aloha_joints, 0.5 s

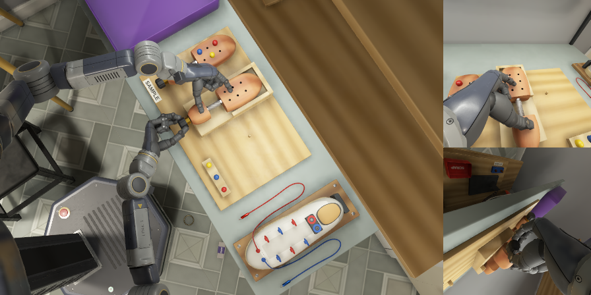R joints 24 20 -88 90 -32 -36 -45, 489 93 65, 99 -4 -16, -2 93 -38, 25, tips 16 27 124, 24 67 126, 6 66 124, -10 42 56, -22 41 51. L joints 40 48 -66 74 62 -50 34, 611 94 101, -3 -66 -75, -100 -4 8, 61, tips 19 6 124, 15 -97 126, 6 -44 74, -10 -40 66, -21 -39 60. Torso joints 574. Base. Camera 421 -196 1329, 10 13 -99, 83 -56 1
[0.697, 0.834, -1.151, 1.296, 1.083, -0.866, 0.599, 0.64, 0.019, 0.006, 0.124, 0.015, -0.097, 0.126, 0.006, -0.044, 0.074, -0.010, -0.040, 0.066, -0.021, -0.039, 0.060, 0.418, 0.349, -1.533, 1.569, -0.561, -0.633, -0.789, 0.26, 0.016, 0.027, 0.124, 0.024, 0.067, 0.126, 0.006, 0.066, 0.124, -0.010, 0.042, 0.056, -0.022, 0.041, 0.051, 0.574, 0.000, 0.000, 0.000]

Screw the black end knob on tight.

[0.698, 0.807, -1.167, 1.281, 1.059, -0.828, 0.561, 0.48, -0.007, -0.015, 0.122, 0.014, -0.094, 0.126, 0.006, -0.044, 0.074, -0.010, -0.040, 0.066, -0.021, -0.039, 0.060, 0.170, 0.598, -1.509, 1.562, -0.225, -1.029, -1.099, 0.35, 0.016, 0.022, 0.125, 0.024, 0.072, 0.126, 0.006, 0.071, 0.125, -0.011, 0.043, 0.056, -0.021, 0.041, 0.052, 0.573, 0.000, 0.000, 0.000]
